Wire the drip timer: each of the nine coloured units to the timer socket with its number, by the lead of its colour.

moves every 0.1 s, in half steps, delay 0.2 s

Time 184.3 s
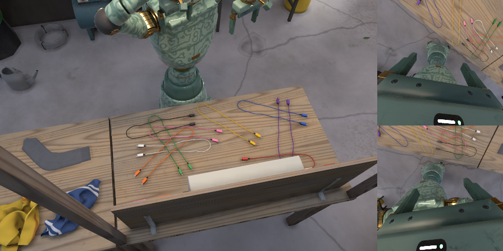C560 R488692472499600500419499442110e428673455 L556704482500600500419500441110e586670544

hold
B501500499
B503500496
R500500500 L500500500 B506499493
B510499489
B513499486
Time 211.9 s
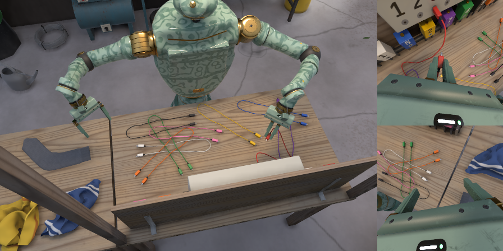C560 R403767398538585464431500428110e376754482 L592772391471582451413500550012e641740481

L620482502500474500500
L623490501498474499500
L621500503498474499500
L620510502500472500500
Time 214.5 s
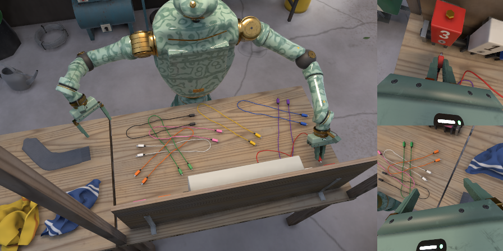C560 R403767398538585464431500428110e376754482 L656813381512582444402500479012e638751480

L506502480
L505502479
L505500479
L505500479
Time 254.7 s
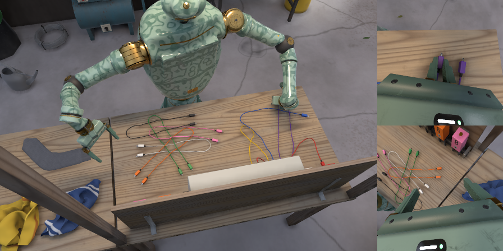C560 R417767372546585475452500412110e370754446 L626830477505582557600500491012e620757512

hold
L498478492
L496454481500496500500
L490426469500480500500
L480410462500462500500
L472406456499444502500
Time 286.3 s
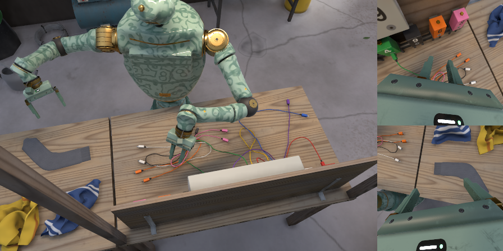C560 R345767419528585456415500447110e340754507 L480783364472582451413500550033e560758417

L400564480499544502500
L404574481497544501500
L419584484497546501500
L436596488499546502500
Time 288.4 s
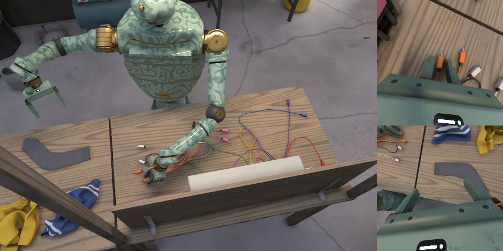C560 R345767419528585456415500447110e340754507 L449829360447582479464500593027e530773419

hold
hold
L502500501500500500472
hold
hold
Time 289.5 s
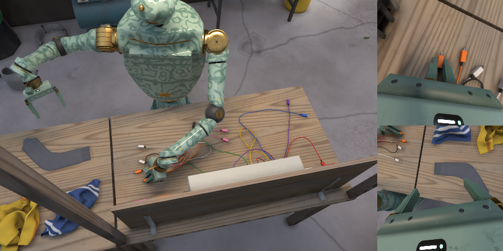C560 R345767419528585456415500447110e340754507 L449830360447582480464500593012e530773420

L536406510502482501500
L543394508502470501500
L550392508502460501500
L563396507500454500500
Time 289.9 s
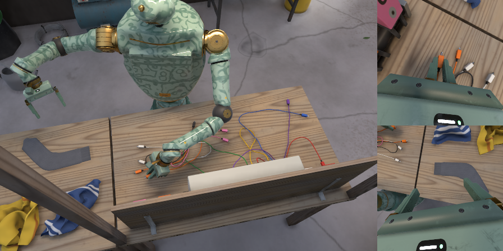C560 R345767419528585456416500446110e340754507 L456814362449582474455500589012e543769418

L575402508500454500500
L586414508502456501500
L596426508502456501500
L605436509502456501500
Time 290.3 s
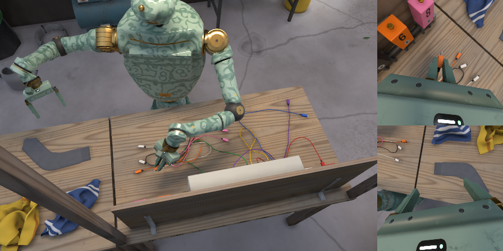C560 R345767419528585456416500446110e340754507 L470792363460582459429500570012e556762418

L608444508501458498500
L613450509501458498500
L615454509503456499500
L617462510502456501500
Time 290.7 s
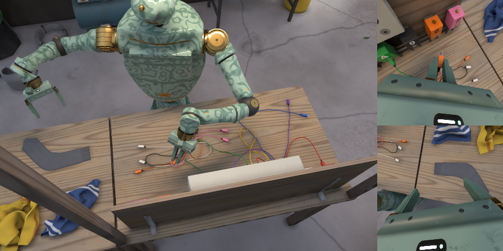C560 R345767419528585456416500447110e340754507 L492779365474582448411500545012e571755421

L617468510500456500500
L621478510501454498500
L619492506503454499500
L603522491502454501500
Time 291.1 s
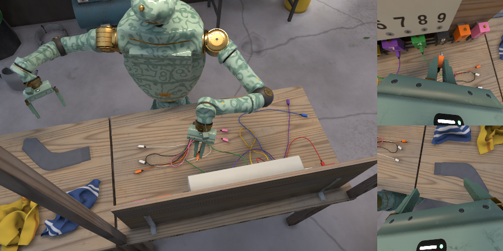C560 R345767419528585456416500447110e340754507 L516772367491581443401500515012e585747430

L579548474500458500500
L548548465501472498500
L523534467500486500500
L507518478500494500500
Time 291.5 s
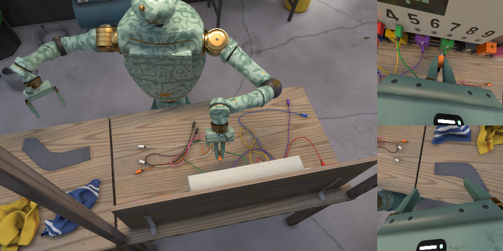C560 R345767419528585456415500447110e340754507 L536777364509582443401500484012e589747434

L502508489
L501502496
hold
hold
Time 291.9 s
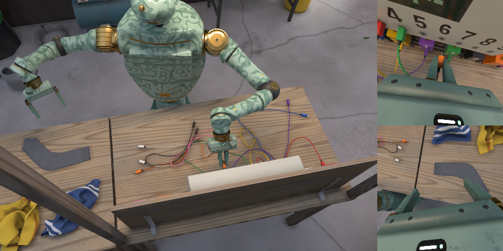C560 R345767419528585456415500447110e340754507 L538781360512582444402500479012e588749434

hold
hold
L505498489
L512496479498498499500
L512494475
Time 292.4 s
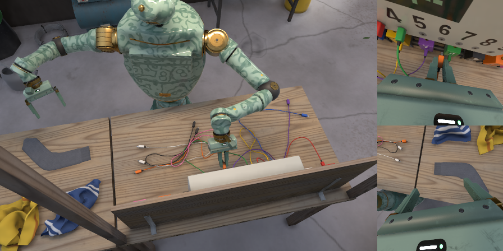C560 R345767419528585456415500447110e340754507 L538781359512582444402500480012e588749434

L512494475
L510498478
L508502481
L506502480
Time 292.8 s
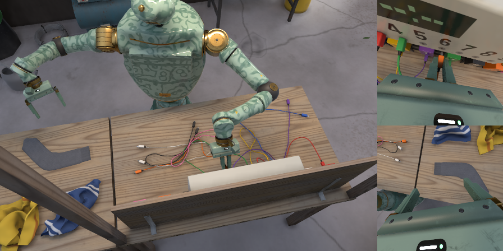C560 R345767419528585456415500447110e340754507 L541780354513582444402500479012e586748432

L505500479
L504500476
L505500475
L505500479
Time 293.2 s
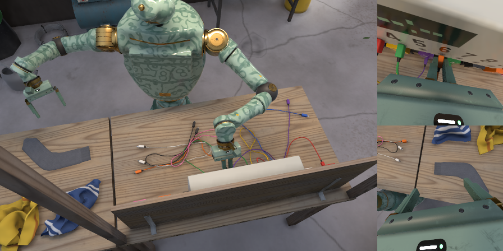C560 R345767420528585456416500446110e340754507 L541781351512582444402500479012e585749431

L505500482
L503500492
L501500503
L499500504
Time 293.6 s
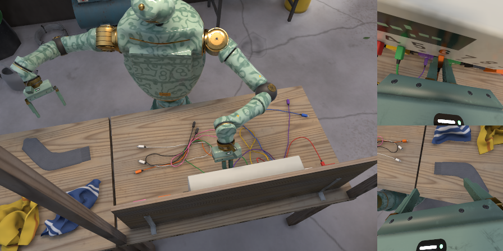C560 R345767420528585456415500447110e340754507 L542781350512582445402501479012e585749430

hold
hold
L498500503500500500515
hold
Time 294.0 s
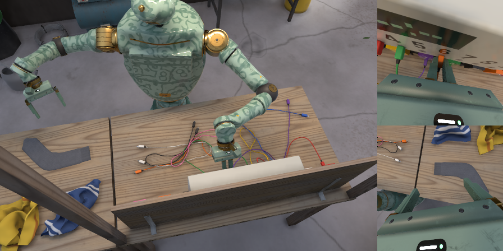C560 R345767419528585456415500447110e340754507 L542781350513582444402500479012e585749431

hold
hold
L500490507
L498474521
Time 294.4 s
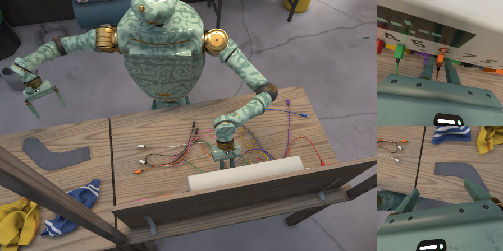C560 R345767419528585456415500447110e340754507 L541781350513582444402500479027e585749431

L492458540500508500500
L482448558500524500500
L478454565500544500500
L476476564500562500500
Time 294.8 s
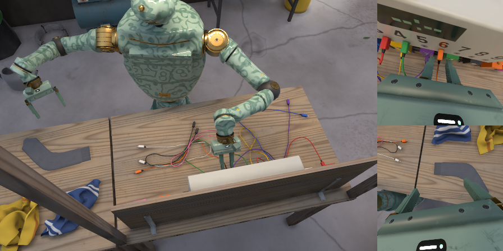C560 R345767419528585456416500447110e340754507 L540775356510582443401500483027e587747432

L475498561500572500506
L474508560500574500500
L470514562500576500500
L469520563499576502500
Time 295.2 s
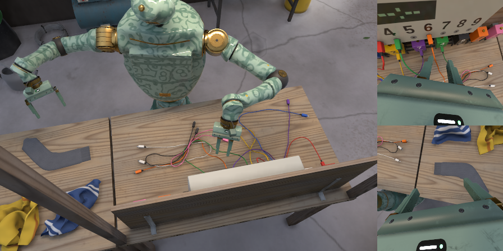C560 R345767419528585456416500446110e340754507 L535771370484582444404500528033e597742443

L470522565499574502500
L472524566498574499500
L469528566498576499500
L470532565500574500500
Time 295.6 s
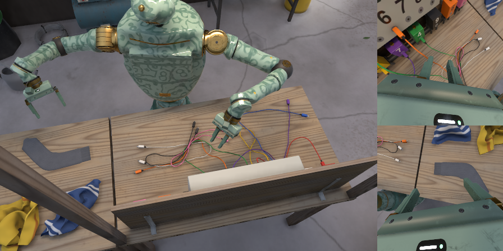C560 R345767419528585456415500447110e340754507 L528776385455582464438501579033e603738456

L470534565500574500500
L472534563500574500500
L472536563500574500500
L470538562500574500500
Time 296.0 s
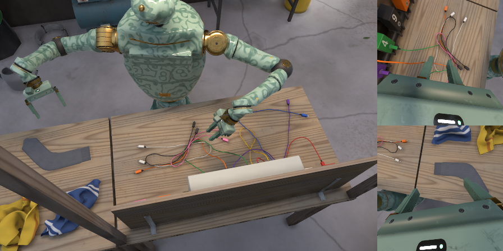C560 R345767419528585456415500447110e340754507 L521783399442581493488501599033e602742456

L471540560499574497500
L471540560499574497500
L472542558498572499500
L472544558500574500500
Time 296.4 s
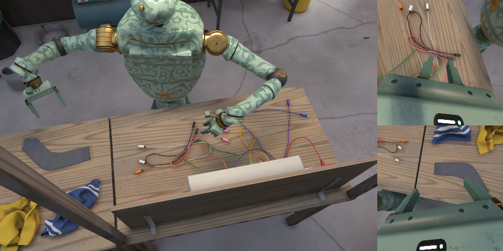C560 R345767419528585456415500447110e340754507 L516790410446582520536501593033e598748450

L475544558501574498500
L474542555498572499500
L474542555498572499500
L476542554498572499500
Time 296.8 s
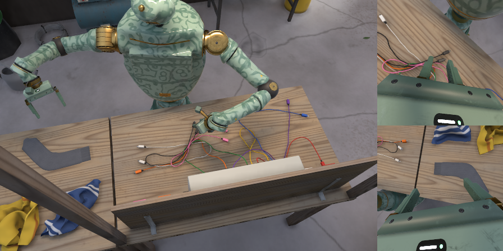C560 R345767419528585456415500447110e340754507 L511799423464581546579501561033e590757441

L480544547498572499500
L482548541498574499500
L487546530498564499500
L491540516498546499500
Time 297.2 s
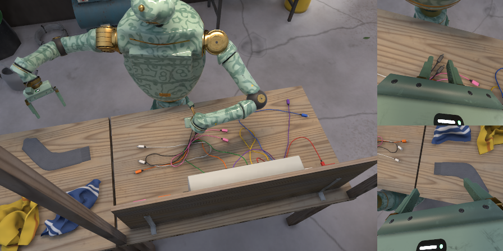C560 R345767419528585456415500447110e340754507 L506809433493582557599501511033e577764432

L497530508500530500500
L501518503500516500500
L500508500500506500500
hold
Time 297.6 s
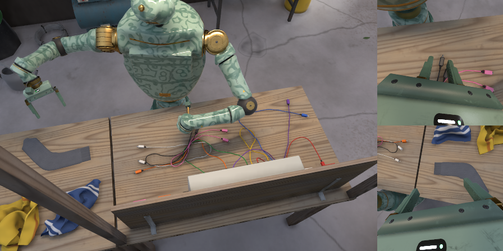C560 R345767419528585456415500447110e340754507 L504817436512582556598501478033e566769428

hold
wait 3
L512528508498502499484
L521554515
L517554511e504536537
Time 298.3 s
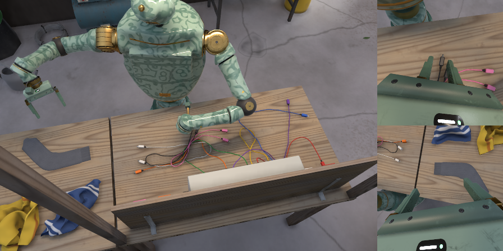C560 R345767419528585456415500447110e340754507 L504818436513582556597501477033e566770429

L508538503
L502524501
L500512500
L500506500
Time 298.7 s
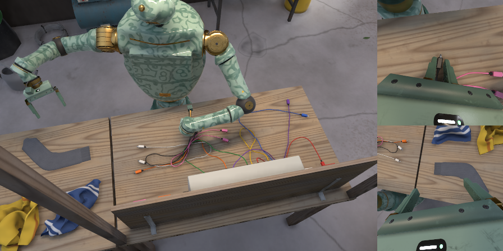C560 R345767419528585456415500447110e340754507 L507828438513582556597500476017e566776434

hold
hold
L500498500500500500482
hold
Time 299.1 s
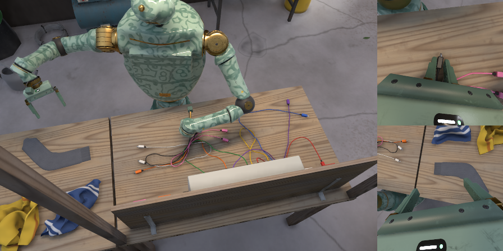C560 R345767419528585456415500447110e340754507 L507829438513582555597500476017e566776435

hold
hold
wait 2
L498478492
L495452482500496500500
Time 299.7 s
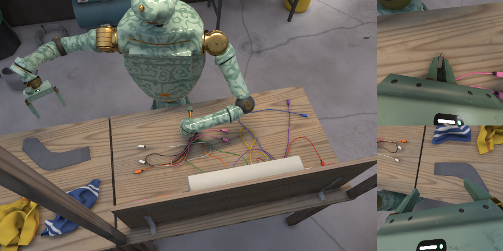C560 R345767419528585456415500447110e340754507 L507829438513582556597500476012e566776435

L493426471500478500500
L492408466501458498500
L494406462502442501500
L494412462502430501500e549458509
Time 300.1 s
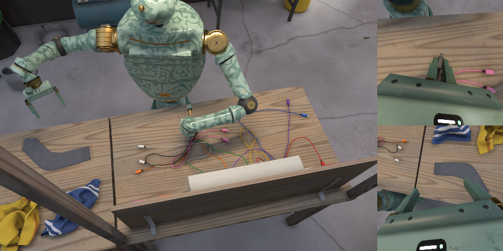C560 R345767419528585456415500447110e340754507 L506815433505582556600500492012e570767429

L495420458502426501500
L492426451503426502500
L491432443503424502500
L491438436502426501500
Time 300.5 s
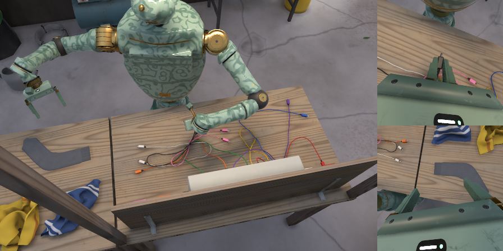C560 R345767419528585456416500447110e340754507 L504798424475582552590500543012e580758431

L489444427502424501500
L488450422501426503500
L487452416499426502500
L487456413499426502500
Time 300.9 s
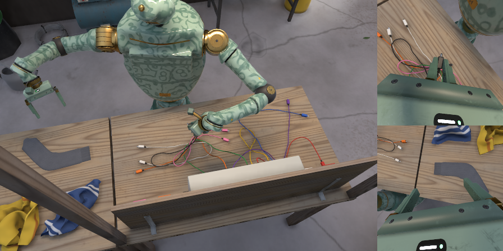C560 R345767419528585456415500447110e340754507 L502786408451581532554500584012e586752434

L487460413499426502500
L487462413501426503500
L487466413499426502500
L487472413499426502500
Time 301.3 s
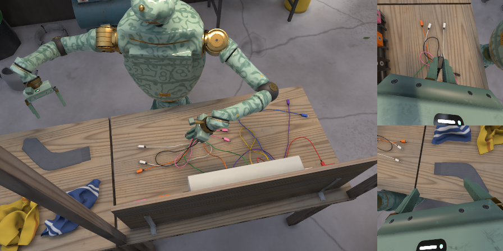C560 R345767419528585456415500447110e340754507 L499777390441581501502500600012e586749432

L488486419499424502500
L488504429499424502500e474510478
L489526442497426501500e467522480
L492544451498426499500e465530481
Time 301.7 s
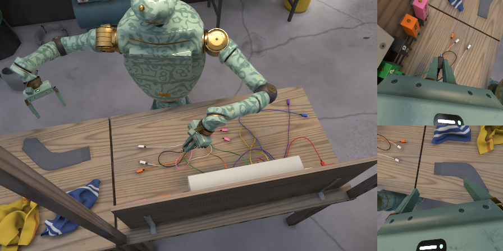C560 R345767419528585456415500447110e340754507 L496774372449580470448499586012e582748428

L494562462498426499500
L494580469500424500500
L495590475497426501500
L498598474498426499500
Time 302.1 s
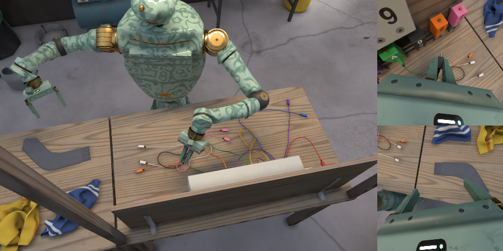C560 R345767419528585456415500447110e340754507 L495786363472580447411500546012e573756424

L503600468498426499500
L505596460498430499500
L506574463499450497500
L506544470499470497500
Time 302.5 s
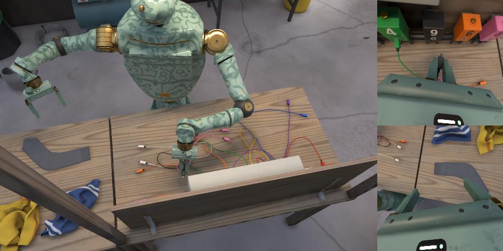C560 R345767419528585456415500447110e340754507 L495806355503579439400499494012e557768422

L505522482500486500500
L502512489500494500500
L501506496
hold
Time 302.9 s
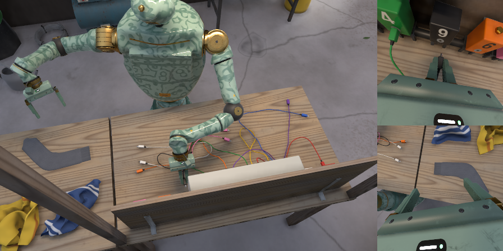C560 R345767419528585456415500447110e340754507 L496813351512579440402500480012e551770421

hold
hold
hold
L506498492500498500500
L512496482
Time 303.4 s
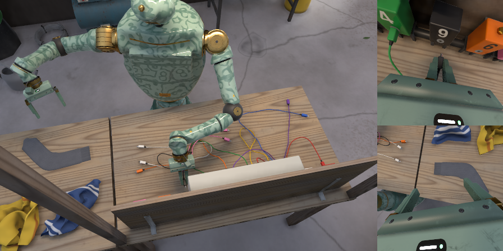C560 R345767419528585456415500447110e340754507 L496813350513579440402500479012e550771421

L515494479
L516496480
L511500481
L506502480
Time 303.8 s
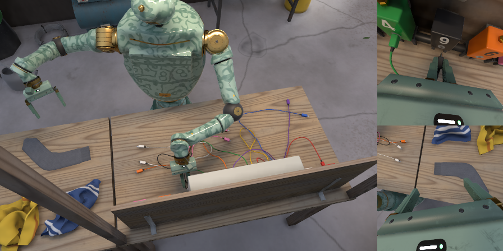C560 R345767419528585456415500447110e340754507 L498813347513579440402500478012e550769420

L505502479
L505498479
L505498479
L506498477497500501500e498488492
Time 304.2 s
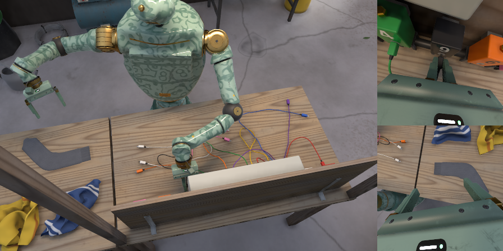C560 R345767419528585456415500447110e340754507 L500813342513579441402500478012e550768419

L505498482
hold
L501498498
L500498507
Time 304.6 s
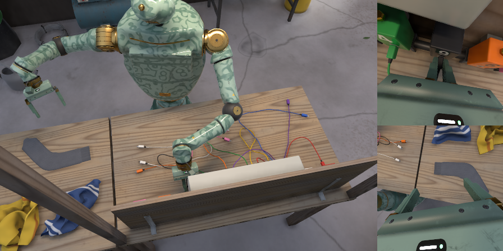C560 R345767420528585456416500447110e340754507 L500813341513580441402500478012e549767418

L498498511
hold
hold
hold
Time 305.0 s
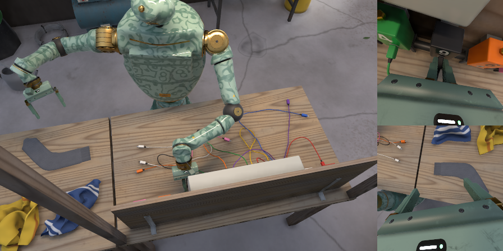C560 R345767419528585456415500447110e340754507 L500813341513578439402500478012e550767419

hold
L501498503500500500500
hold
hold
hold
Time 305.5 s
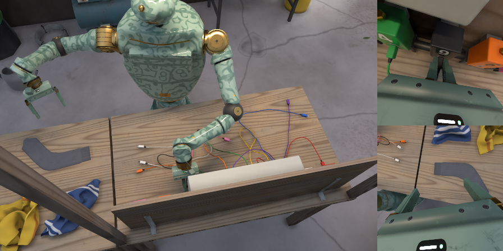C560 R345767419528585456415500447110e340754507 L500813341513578439402500479012e550767419

L500500500500500500500
hold
hold
hold
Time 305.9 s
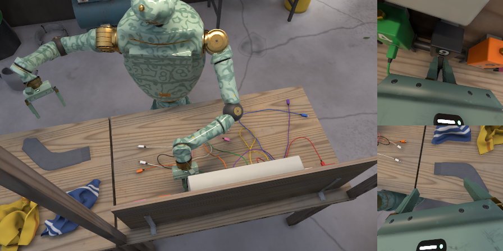C560 R345767419528585456416500447110e340754507 L500813341513578439402500479012e550767419

hold
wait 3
L500500500500500500515
hold
hold
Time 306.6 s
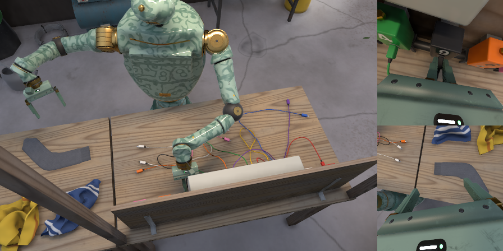C560 R345767419528585456415500447110e340754507 L500813341513578439402500478012e550767419

hold
L501496503
L497484515
L494468530503500499500
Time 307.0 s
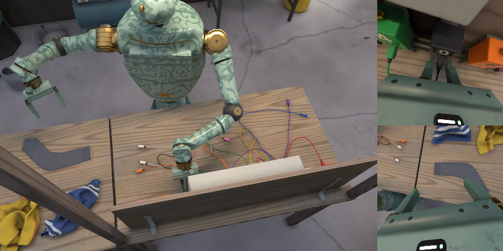C560 R345767419528585456415500447110e340754507 L500813341513578439402500478027e550767419

L491444542503504499500
L486420546500512500500
L482398534500524500500e527470489
L475384519503536499506e524452480
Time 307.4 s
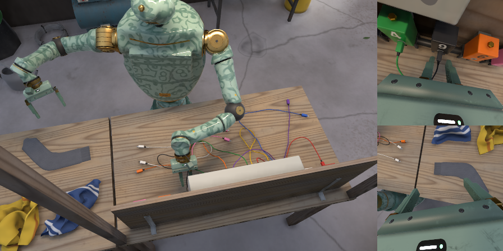C560 R345767419528585456416500447110e340754507 L498802349511579439402500483027e553767419

L467382513503542499500e514446476
L455384513503546499500
L435402521503548499500
L413428528502550501500
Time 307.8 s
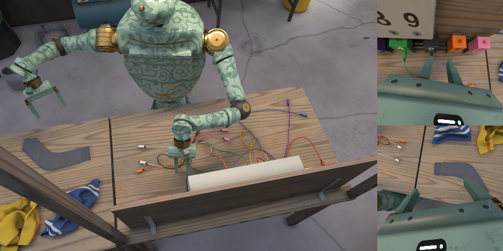C560 R345767419528585456416500447110e340754507 L492781352496580440400500507033e556759416

L397468534500550500500
L389506535500546500500
L393538533503544499500
L400560533503544499500
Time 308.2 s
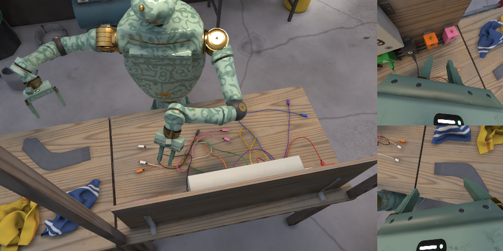C560 R345767419528585456415500447110e340754507 L470770359473580447411500546033e548753411

L408576532500544500500
L418586528500542500500
L431596523500542500500
L443608519500544500500
